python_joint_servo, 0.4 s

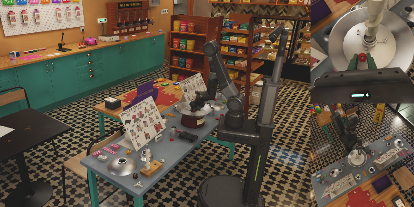R joints 14 38 138 -132 35 -5, 386 -131 165, 33 -52 -79, -84 -54 0, 27. Torso joints 531. Base. Camera 130 1826 1093, 26 -87 -41, -96 -29 0
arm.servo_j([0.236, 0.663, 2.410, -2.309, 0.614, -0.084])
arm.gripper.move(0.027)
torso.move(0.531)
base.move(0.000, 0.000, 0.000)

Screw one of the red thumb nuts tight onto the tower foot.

arm.servo_j([0.240, 0.694, 2.406, -2.340, 0.632, -0.051])
arm.gripper.move(0.000)
